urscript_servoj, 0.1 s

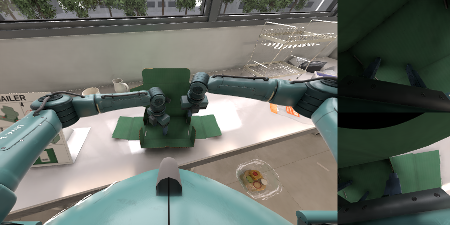R joints 86 32 -96 98 74 -77 65, 504 -108 911, 22 1 -98, 6 -100 0, 0. L joints 75 20 -92 88 77 -82 24, 461 48 845, 0 0 -100, -71 -70 0, 70. Torso joints 397. Base. Head 0 46. Camera 107 0 1327, 70 0 -72, 0 -100 0
servoj([1.5024, 0.5518, -1.6712, 1.7043, 1.2910, -1.3505, 1.1383]) # right
rq_move(255) # right
servoj([1.3142, 0.3560, -1.6087, 1.5366, 1.3353, -1.4367, 0.4103]) # left
rq_move(93) # left
set_torso([0.397])
set_base([0.000, 0.000, 0.0000])
set_head([0.0008, 0.7998])

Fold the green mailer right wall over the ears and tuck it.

servoj([1.4936, 0.5481, -1.6760, 1.6899, 1.2887, -1.3422, 1.1306]) # right
servoj([1.3541, 0.3769, -1.5898, 1.5753, 1.3764, -1.4762, 0.2792]) # left
rq_move(186) # left
set_torso([0.396])
